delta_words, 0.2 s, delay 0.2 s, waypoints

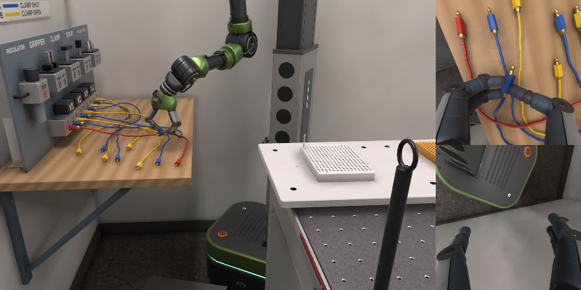R 306 723 1780, -40 92 3, -91 -40 -7, 126, tips 0 -75 146, 12 74 147, -12 74 147. L -197 437 1199, -10 97 -21, -95 -3 32, 5, tips 0 9 126, 12 -13 131, -12 -13 131. Base. Camera 1346, 0 37 93, 100 1 0

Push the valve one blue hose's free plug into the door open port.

R left 1 near 1 tipaway 0t500500500i500500500m500500500 L left 63 up 37 away 86 tipaway 6 cw 13 tipleft 3 close 5t500484489i500517489m500516490 B500500500
